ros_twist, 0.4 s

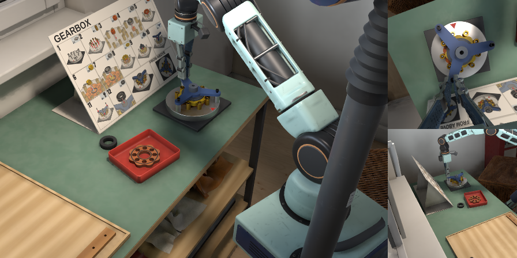R 651 -130 90, 0 0 -100, -29 96 0, 8. Base. Camera -346 660 903, 59 -50 -63, -62 -78 4

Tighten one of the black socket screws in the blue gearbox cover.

twist: {linear: {x: 0.000, y: 0.000, z: -0.002}, angular: {x: 0.01, y: -0.01, z: 0.01}}
gripper: {position: 0.023}
cmd_vel: {linear: {x: 0.000, y: 0.000}, angular: {z: 0.000}}
